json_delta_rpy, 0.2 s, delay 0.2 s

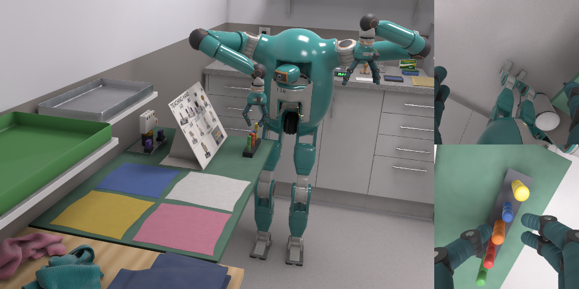R 322 -135 117, 2 0 -100, -40 92 -1, 32, tips 0 -25 145, 12 24 146, -12 24 146. L 340 296 353, 0 0 -100, 50 -87 0, 126, tips 0 75 145, 12 -74 147, -12 -74 147. Base. Camera 2300 161 776, -91 -22 -36, -24 97 3

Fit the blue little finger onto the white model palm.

{"right": {"grip": 0.41, "thumb": {"thumb_x": 0.0, "thumb_y": -14.0, "thumb_z": 3.4}, "index": {"index_x": 0.0, "index_y": 14.6, "index_z": 3.4}, "middle": {"middle_x": 0.0, "middle_y": 14.6, "middle_z": 3.4}}}
